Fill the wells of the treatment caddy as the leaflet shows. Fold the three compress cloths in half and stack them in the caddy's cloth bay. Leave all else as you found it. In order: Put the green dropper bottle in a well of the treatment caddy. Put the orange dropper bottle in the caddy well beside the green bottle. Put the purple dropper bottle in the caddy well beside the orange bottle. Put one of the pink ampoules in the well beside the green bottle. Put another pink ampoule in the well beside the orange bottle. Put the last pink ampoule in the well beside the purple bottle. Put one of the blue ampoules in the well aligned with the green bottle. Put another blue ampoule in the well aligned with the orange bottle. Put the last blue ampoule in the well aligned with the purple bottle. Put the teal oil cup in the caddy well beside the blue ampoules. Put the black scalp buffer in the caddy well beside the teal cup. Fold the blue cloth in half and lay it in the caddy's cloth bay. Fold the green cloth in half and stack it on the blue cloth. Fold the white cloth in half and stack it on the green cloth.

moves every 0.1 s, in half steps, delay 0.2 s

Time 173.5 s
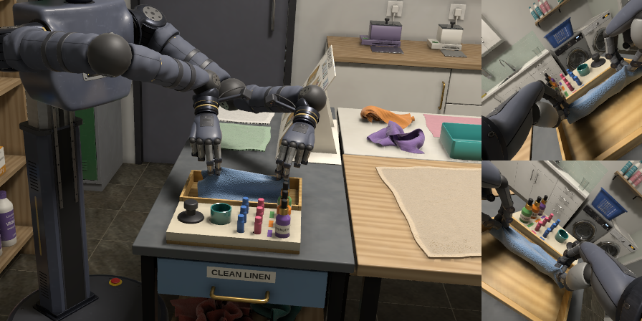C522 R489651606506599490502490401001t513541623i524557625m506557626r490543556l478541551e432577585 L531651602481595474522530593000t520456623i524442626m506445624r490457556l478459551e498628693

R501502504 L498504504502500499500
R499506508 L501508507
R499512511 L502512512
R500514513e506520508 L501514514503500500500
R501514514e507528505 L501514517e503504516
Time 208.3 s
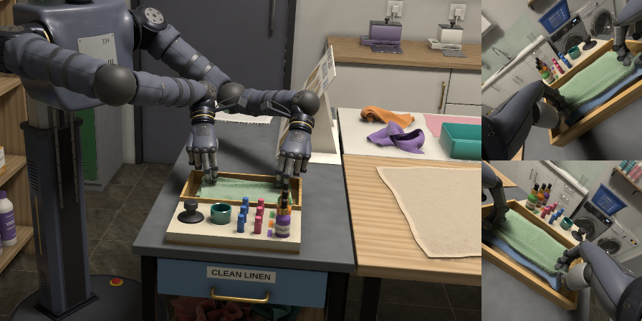C522 R487661616509599489500489401001t511541622i524555624m507559625r490542556l478541551e433595588 L533661612488598484519518597002t521458623i524439625m506443624r490458556l478458551e498634703

hold
R498500501
hold
hold
R498500501
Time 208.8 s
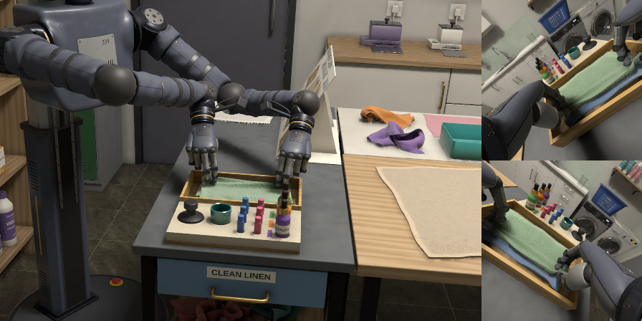C522 R486661617509599489500489401001t511541622i524555624m507559625r490542556l478541551e433595588 L533661612488598484519518597002t521458623i524439625m506443624r490458556l478458551e498634703

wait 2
Re497506497 L499500498m500508496
Rt505509497i499498499m499494497r500500502l500500501e497516500 L499498496t496492497i499507498m500504498r500500502l500501501
R498498501t504496500i499506500m499502499r500499504l501498503 Lt495506500i500499499m500495500r500502506l501501503
R499498498t504486502i500511501m499508500r500499506l501498505e496516498 L500496497t494515502i500494500m500490501l501503506
R499496498t503484502i500511501m500508500r500499504l500499504e493520495 L500498497t494516502i500493500m500489501r500501507l501502507
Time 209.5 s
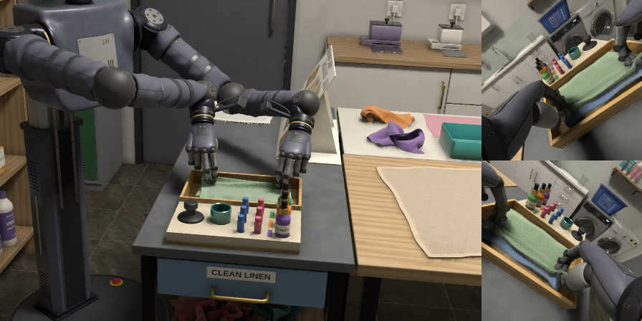C522 R486661617509599489500489401004t512540623i524557624m507560625r490542558l478541553e433597588 L532661612488598484519518597004t521459623i524439625m506442625r490458558l478459552e498633702

R500496497i500508501l500500502e493518495 L500496497t497513501
R500496497t500496500i500503500r500500502l500500502e496510495 L500496497t499505500m500498500r500500502
R500498497e496510495 L499496498t500501500r500500502
R499496498i500499500r500500502l500500502e497506497 L499494498t500499500
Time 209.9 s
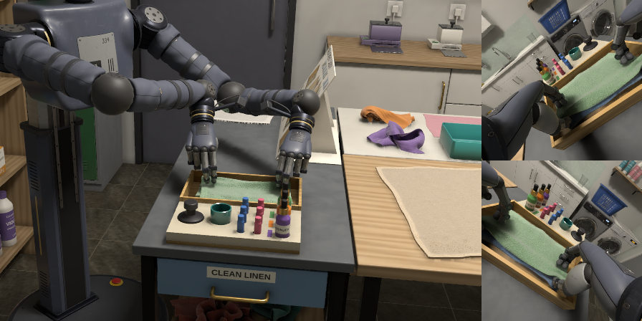C522 R486660616509599489500489401028t515525624i523568625m507568625r490541563l478539557e432600587 L532660611488598484519518597029t515475624i524432625m506431625r490459565l479461559e498633702

R500494500r500500502e499500498 L500494500r500500501
R500494503l500500501e500496500 L501494502
R500492503r500499501l501500501e500496500 L500492503
R500490503r500499501 L500490503
